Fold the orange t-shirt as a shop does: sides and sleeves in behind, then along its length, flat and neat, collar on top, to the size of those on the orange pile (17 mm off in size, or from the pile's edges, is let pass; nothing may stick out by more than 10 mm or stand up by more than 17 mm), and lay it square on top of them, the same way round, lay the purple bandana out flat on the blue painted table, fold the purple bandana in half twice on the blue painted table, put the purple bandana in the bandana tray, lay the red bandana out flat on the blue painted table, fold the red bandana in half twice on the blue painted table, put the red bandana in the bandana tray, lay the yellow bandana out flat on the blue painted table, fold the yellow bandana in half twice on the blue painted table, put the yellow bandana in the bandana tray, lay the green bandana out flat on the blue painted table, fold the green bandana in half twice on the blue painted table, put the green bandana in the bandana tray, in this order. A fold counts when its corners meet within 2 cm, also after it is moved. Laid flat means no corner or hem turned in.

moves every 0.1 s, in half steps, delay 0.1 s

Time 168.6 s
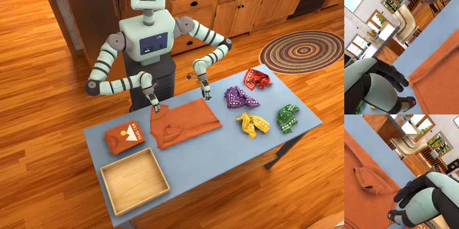C556 R477789449508598484545482412013t513526605i518552605m503551606e391746454 L552790478510597479456523587020t513477604i518445605m503444605e588754564

R557530457504500501500t500505500i500495500m500494500 L505510522508500503500
R557530457504500501500t500505500i500494500m500494500e554512493 L503512522508500503500
R551530459504500503500t500505500i500494500e552508496 L501512524509500505500
R544530464506500503500t500505500e546510500 L501514524509500505500
R531526476506502501500t500503499i500497499m500498499e534512502 L501514524508500503500
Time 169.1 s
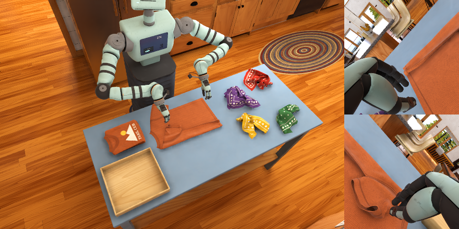C556 R492799437505599489545487411000t513533605i518545606m503543606e405750452 L554794483507599486456515588020t512477604i518444605m503444606e589753568

R518524486504502501500t501511496i499491497m501496498e524510501 L499516524506500503500
R507520493504500503500t502520491i498486494m501493496 L499516522506500503500
R500516502506500503500t501514495i499490496m500496498 L499516520506500503500
R495516507508500503500t501504499i499496499m500499500 L494516519
R493516509508500503500t501500500i497499499m500501500 L494514517
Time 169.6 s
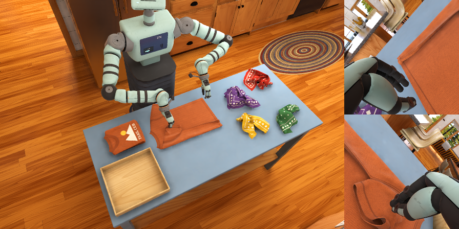C556 R497806433502600495544494411000t513538603i520541605m504540605e411752453 L554799489503600493455508589020t512477604i518444605m503444606e589753572

R493514511506500501500t500499500i498500500m500501500 L494516515
R493512511504500501500t500503499i499497499m500500499 L492520513502500500500
R493512511t501508497i499493498m500495499 L492522513
R494514513t502519493i498485494m501491497 L492524513
R492514515t504527486i497480490m501488495 L492524513
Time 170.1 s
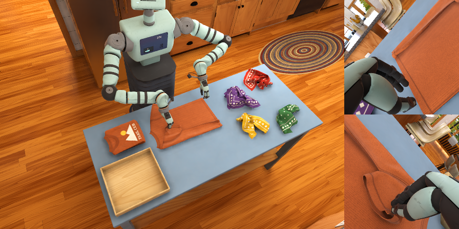C556 R496811436500600500544500410000t512536604i518543606m504541605e411754453 L552805493503600494455507589020t512477604i518444605m503444606e588756574

R492512515 L494524513
R492510513t504526486m499490494 L493522511
R493508511t505525486 L493518511
R495504509i497483491m501490494 L495512509
R497502506 L497506504
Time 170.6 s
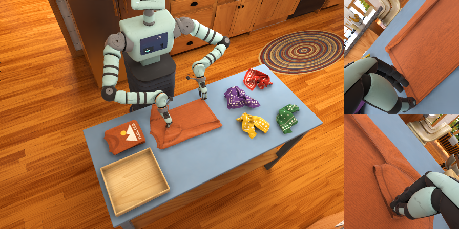C556 R494815439500600500544500410000t511539603i518539604m504538605e410756455 L551812496503600494455507589020t512477604i518444605m503444606e587760577

R497500504 L498502502
hold
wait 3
L496496500
R498498500
hold
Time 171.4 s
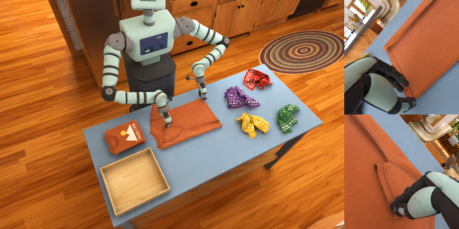C556 R494815440500600500544500410000t511539603i518538604m503538605e409757455 L551814497503600494455507589020t512477604i518444605m503444606e587761577

hold
R496492502t505524487 L498498502
R495486505t504516492i499494497m501497497
R493478507t502498499i500507501m500508499
R489472509t502485501i500513501m500514500
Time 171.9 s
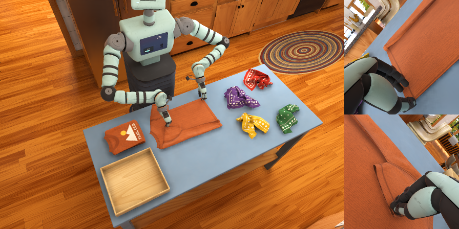C556 R493814440500600500544500410000t511539603i518539605m504539605e409756455 L550814497503600494455507589020t512477604i518444605m503444606e586761577

R490474513t501484502i500513501
R490480515t501486502i500511501m500508500 L498498500
R486484518i500507500m500506500
R483490522
R482492531500498500500 L496498502
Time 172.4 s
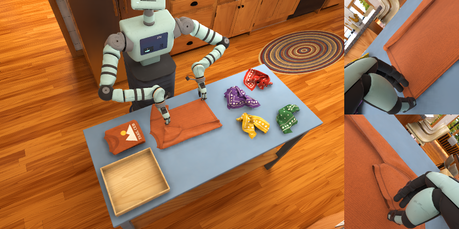C556 R490808444500600500544500410017t513524605i518554606m503553605e406754454 L550814497503600494455507589020t512477604i518444605m503444606e586761577

R479492539500496500500
R473492544e484496500 L498498500
R472494548502498500500 L498498500
R470494550502496500500 L498500502
R470494552500496502500 L498500502500500502500
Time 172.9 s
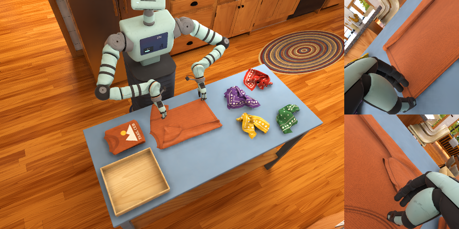C556 R483807455501600500547500412019t513523605i518555605m503555605e401754454 L550814497503600494455507589020t512477604i518444605m503444606e586761577

R470494552500496502500
R472496552
R474496548500498500500 L498498500
R475496543500496500500
R476496537 L498500502
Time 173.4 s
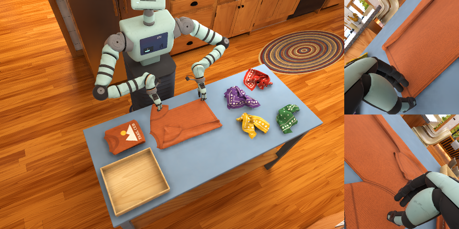C556 R476806469500600500550500413019t513523605i518555605m503555605e397757456 L550815497502600494455506589020t512477604i518444605m503444606e586762577

R480498533e494502503
R485502528502498500500 L498498500
R487504524 L498498500502500500500
R487510522500498500500
R486516520
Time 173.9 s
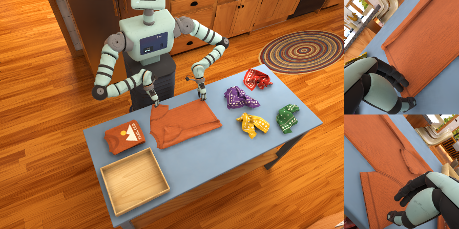C556 R471807477500600500551500414019t513523605i518555605m503555605e395759458 L550815497502600495455505589020t512477604i518444605m503444606e586762577

R488520520
R488520518 L498498502
R490518515500498500500
R492516513
R493512509 L498498500
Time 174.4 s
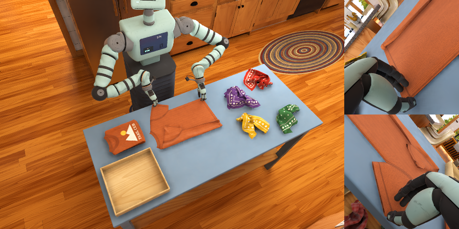C556 R469813481500600500552500415019t513523605i518555605m503555605e393764461 L550815497502600495455505589020t512477604i518444605m503444606e586762577

R497506506
R499502504
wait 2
R498498502
R498500502 L498498502
hold
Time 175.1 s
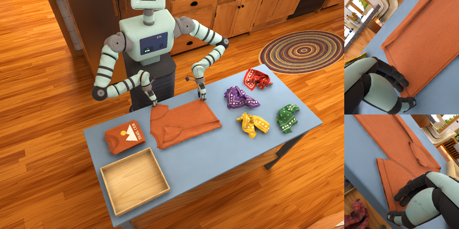C556 R468815482500600500552500415019t513523605i518555605m503555605e393765462 L550815497502600495455505589020t512477604i518444605m503444606e586762577

R498502502 L498500502
R498502500
R500502500
R500502502 L498498500
R498502502 L500500500
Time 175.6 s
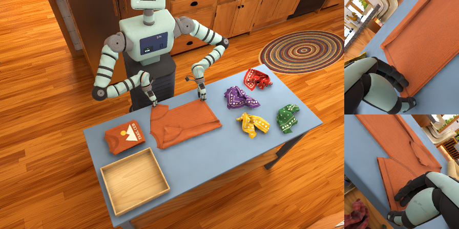C556 R468816482500600500552500415019t513523605i518555605m503555605e392766462 L550816497502600495455505589020t512477604i518444605m503444606e586762577

hold
Ri499501501m500501501
Rt500501500i500499501m500499501 L498500500t500498500i500502500m500502500
R500502500t500506499i500499500m500499500 Lt501496499m500502499
R500502498t500503500i500498500m500498500 L500500498t501490498i500506499m500504499
R500502498t500503499i500497499 L501500496t502483495i500511497m500506498
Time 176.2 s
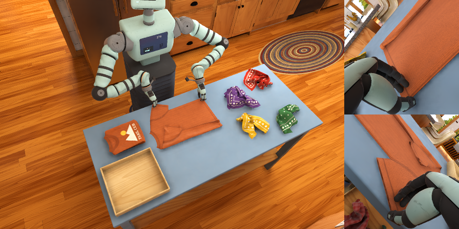C556 R468816482501600500552500415016t513526604i518554605m503554605e392766462 L550816497502600495455505589017t513475604i518446605m503446605e586762577

R502502498t501509497i500493498m500497499 L501500496t502484494i500511496
R502500498t502519493i499487496m500494498 L502500498t502480491i499514494m501508497
R500500498t503525489i499484494m500493497 L500498498t502485493i499511495m501507498
R501500496t502519491 L500498496t502487494
Ri500488495m500495498 L501498496t503488494i500511495
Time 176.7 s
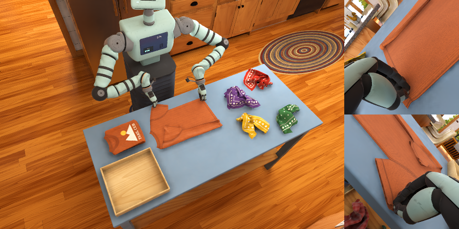C556 R469817481500600500552500415000t513539600i517545603m503548603e393766462 L550817495502600495455505589000t513460599i517454603m504454602e586762576

R500500498t503512494 L500500498t503487494i500513495m500504499
R500502500t503512494m500496499 Li499513495
Rt503512494i497489495 L500500502
R498498502t501489506i498505503m500503503 L498498502t500510505i498495502m499497502
Rt501492506i499503503m500500503 Lt501507505i499499502m499500502
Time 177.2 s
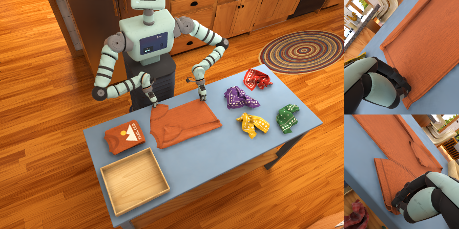C556 R469817480500600500552500415000t511543599i518542602m503546602e393765462 L550817495502600495455505589000t512458600i518456603m504456603e585763576

Rt502494505i501501502 L500498500t501505504i500500502m500501502
Rt503499503i501499501m500497501 Lt501501502m500502501
R500502500t502502501i500497500m500496500 Lt501499501i500504500m500503501
Rt502503500i500497500m500495500 Lt501498501i500505500m500504501
Ri500496499m500495500 Lt501497500i500505499m500504500
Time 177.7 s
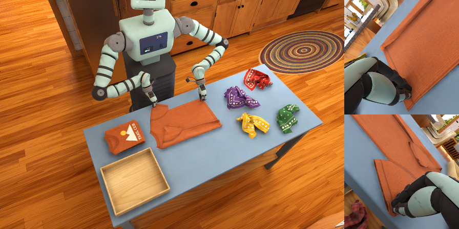C556 R469816480501600500552500415000t510538605i518542605m503544605e393765461 L550816494502600495455505589000t512463604i518456606m503457605e585762576

Ri500496499m500495500 Lt501494499i500504499m500502499
Rt503507498m501498499 Lt502485494i499511495m501505497
Rt504518493i498489495m501495497 Lt504475488i498518491m501508495
Rt505528487i497482491m501491495 Lt505472485i497520490m501510495
Rt505528486i497481490m501491495 Lt504475486m500509495
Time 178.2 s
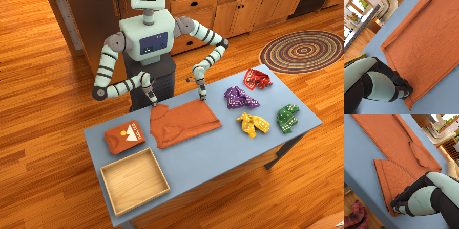C556 R469816480500600500552500415000t511540604i518541605m503541605e393765461 L551816494502600495455505589000t512458603i518460605m504460604e586762575

hold
Lt505476487
Rt506524487m502492496
R498500500
R500496498 L500498500502500502500
R505492491502500502500m499491495 L502496498504500503500
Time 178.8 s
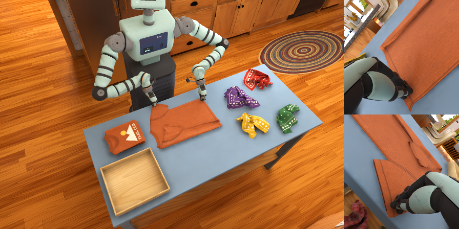C556 R469816480500600500552500415000t512544603i518540605m505540605e393765461 L551816494502600495455505589000t512458603i518461604m504460604e586762576

R508486485504502503500 L503492494506500503500
R508478483504502503500 L503490492508500503500
R508476481504500503500 L503488494511500505500
R510474481504500503500 L505486493511500505500
R510474481506502503500 L505488491511500505500
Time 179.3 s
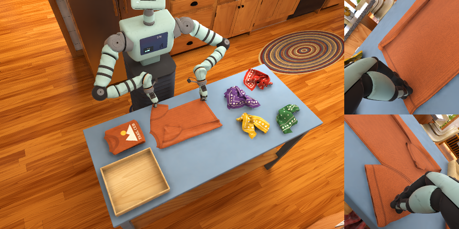C556 R471813476498600504552505415000t513543603i518540605m505540605e394761459 L551815493499600502455497589000t512458603i518461605m505460605e586760572

R510476481t500494501i499502500m498501500 L505488491511500505500
R508480483504502501500 L503488494509500505500
R506484487504500503500 L501490496506500503500t502498499i500502499m499500500
R505488491502500502500t502506497i499493498m500497499 L502492498504500503500t501500499i500501500
R501490496t501503498i500496499m500499500 L502494498502500502500t500501499i501500500m499499500
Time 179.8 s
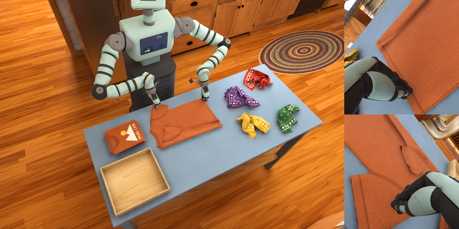C556 R474807471495599509551510414000t511542603i518541604m503540605e396755456 L553812491495599511456488589000t512458603i518460605m504460605e587757568

Rt500496501i501501501m500501501 L500496500t500501499m499499501
Rt500493501i501503501m500502501 Lt500502500i501500500
Rt499494500 Lt499503500i500499500m499498501
Rt499495500i501502501m499502501
Rt499497500i501501500 Lt499500499i500501500m499499500
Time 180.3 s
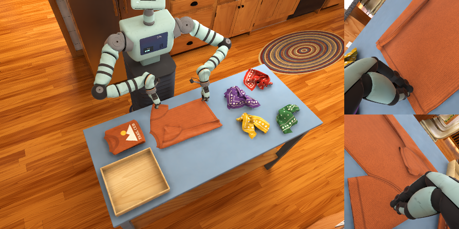C556 R474806470495599509550510414000t512541602i519541605m503540605e396755456 L553812490494599512456486589000t511460603i520459605m503459605e587756568

Rt499498500i501500500m499502501 Li501501500m499499501
R498500502t498496501i502503501m499504502 L498496502498500498500t499503500i501499500m499497501
R497502506498500498500t498486502i502511503m499511503 L497496504496500497500t499512501i501490502m499490502
R493504511494500497500t498477502i502519503m498519503 L497498506491500495500t499521501i501482502m500482501
R490508515489500495500t498477501i501518502m499516501 L495500507487500494500t500521501i502480502m500483501
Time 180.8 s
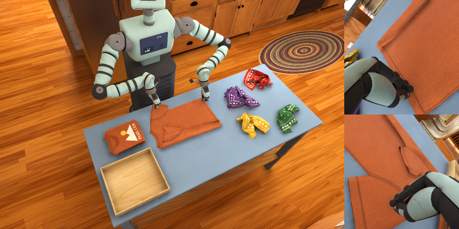C556 R474807471495600508550510414000t511539602i521543606m502542605e396755456 L553812491495599511456488589000t510462602i520459605m501456606e587757568

R490510519487500494500t500485500i500514500m500511499 L493500507485500494500i500484501m501488500
R491512521487500494500t501493500i499509500m501507499e497520508 L493500509485500494500t501507501i499492499m501494500
R490512519489500493500t501498501i498503499m502504500 L495500509487500494500i498496498
R492510515493500495500t501500501i498500499m501502500 L495500507491500495500i498499498m501499499
R494510513496500497500i498498498 L495502505496500497500t501499500
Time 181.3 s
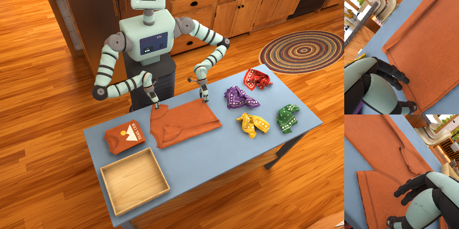C556 R472810474500600498551499414032t510517603i521563608m502560606e395761459 L552812492500600499455501589031t511483603i520440607m502439606e587760573

R493510511498498498500t501501500m501500499 L497502504498500498500t501499500
R495510509t501501500i499500499 L499504504t502499501i499500500m501500500
R497510506i499500500 L499504504
R497508506t502501501i499500500 L498506502
R497508506500498500500 L498506502
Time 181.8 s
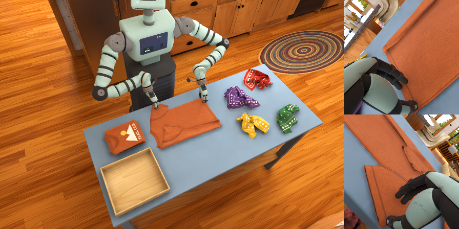C556 R471814477502600496551495414031t511517604i519561606m503561605e394764461 L552814493502600496455505589031t512483605i518439606m504439605e586761574

R497506506 L498504502
R499504504 L498500502
L498498502
L498498502
hold
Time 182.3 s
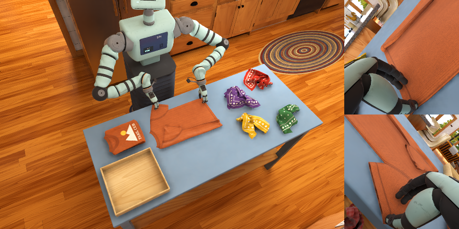C556 R471816478502600496552495415030t513518605i518561606m504561605e393765461 L551816493502600496455505589031t513482605i518439606m504439606e586762575

hold
hold
R498498502
hold
R500498502
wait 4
R498500500t500500499 L498500500
R498502500 L498502500
Rt500500499
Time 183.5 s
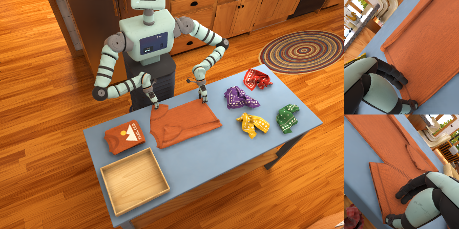C556 R471816478502600496552495415030t513518604i518561606m504561605e394765461 L551816493502600496455505589031t513482605i518439606m504439606e585762575

L500502502
R500502500
Rt499500501
hold
Lt500500499
hold
Lm499501500
R498502500 L498502500
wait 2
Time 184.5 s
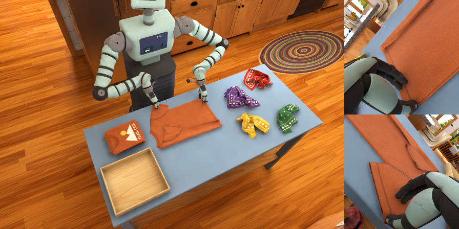C556 R471816478502600496552496415030t512518604i518561606m504561605e394765461 L551816493502600496455505589031t513482604i518439606m503439605e585762575

Ri500498500 Lt500498501i500502500m500502500
R500502500t501506499i500494499m500498499 L500502500t500496500i500505499m500502499
R500502498t501513497i499490498m500496499 L502502498t501487498i500510498m501505499
R501500496t502523494i499485496m500492498 Lt502477493i499516495m501508497
R501500496t503525491i499484495m500491498 L502502498t503474491i499517494m501510497
R502500498t502520492i500487495m500491497 L502500498t502480492i499514495m500509497
R500500500i500490496m500493498 L500498500t502487495m500506499
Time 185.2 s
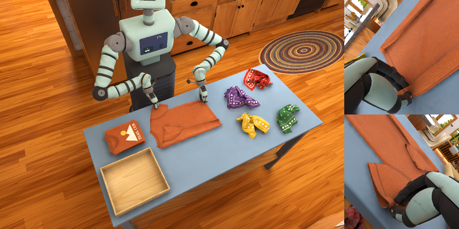C556 R471816477502600496552495415002t514536600i517548603m504554603e394765461 L552817492502600496455505589004t514466600i517452602m504447603e585763574

R500500500t501512495 L500500500i500511496m500505499
Rt501512495i499489496m500496500 L502500498t502486494i500512496m500505500
R502500498t502514494i499487495 L501500496t502485493i500513495m500505499
R503502496i499486495m500496500 L501502496t502484493i500514495m500506499
R503504496t502515493m500496499 L501502496t502483492i500515494
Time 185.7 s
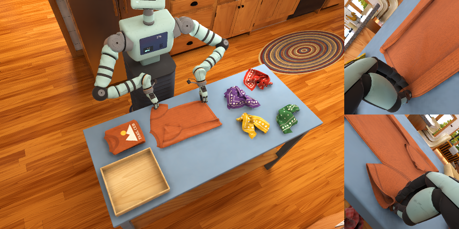C556 R472817477503600496552495415000t514537600i518548603m503547602e394765461 L552817491502600496455505589000t514465601i517453603m504453603e585763574

R501504496t502516492i499485494m500496498 Lt502482492m500505498
Rt502517492m500496499 L500504498t501481492i498515494m500505498
R500502498 Lt501481491m500505498
Rt502518492i498486494m501496499 Lt501480491
Rt502518491m501496498 L500504500i497516493m500506498
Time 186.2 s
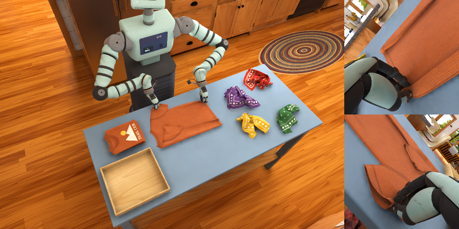C556 R472817476503600496552495415000t514537601i519546604m503545603e394764461 L553816491502600495455505589000t514466602i519454604m503455603e585763573

Ri499485493m501495498 L500502500t502479490
R498504500t504519491i501484493m500495498
Lt502478490i498517492m501506498
R498504502i501484493
Rt503520490m500494497 Lt503478489
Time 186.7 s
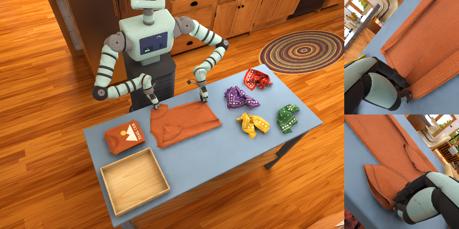C556 R472817475503600495552495415000t513537602i521544604m504546603e394764461 L553816490502600495456505589000t514466603i518454605m503456603e585763573

Ri495487494m500493497 Lt502477489i497518492m501507497
Ri497485493
hold
Lt502476488i497518491
Lm500507496
R498502500502500502500 L498502500i497519491
